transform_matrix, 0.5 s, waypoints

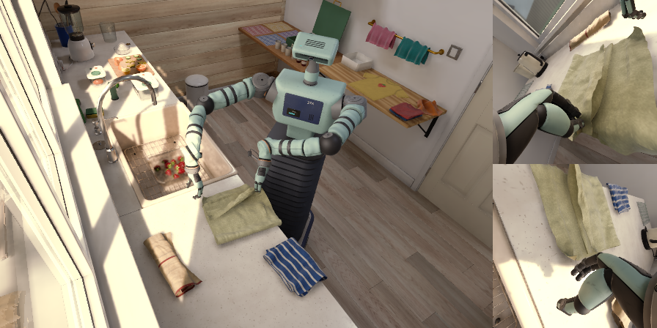R 585 -334 966, 8 -43 -90, 35 86 -37, 45, tips 12 11 104, 18 68 105, 3 68 105. L 440 -69 967, 1 1 -100, -97 -23 -1, 0, tips 14 -37 103, 17 -48 105, 4 -44 104. Base. Camera 1442 237 2063, -70 -26 -67, -39 92 6
right matrix: -0.933 0.349 0.084 0.585 0.283 0.859 -0.427 -0.334 -0.221 -0.375 -0.900 0.966; gripper: 0.045; thumb: 0.012 0.011 0.104; index: 0.018 0.068 0.105; middle: 0.003 0.068 0.105
left matrix: 0.227 -0.974 0.005 0.440 -0.974 -0.227 0.005 -0.069 -0.004 -0.006 -1.000 0.967; gripper: 0.000; thumb: 0.014 -0.037 0.103; index: 0.017 -0.048 0.105; middle: 0.004 -0.044 0.104
base: 0.000 0.000 0.000

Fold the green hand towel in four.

right matrix: -0.879 0.476 0.036 0.603 0.449 0.850 -0.276 -0.289 -0.163 -0.227 -0.960 0.983; gripper: 0.031; thumb: 0.012 0.017 0.104; index: 0.018 0.062 0.105; middle: 0.003 0.061 0.105
left thumb: 0.015 -0.051 0.096; index: 0.017 -0.034 0.099; middle: 0.004 -0.041 0.102
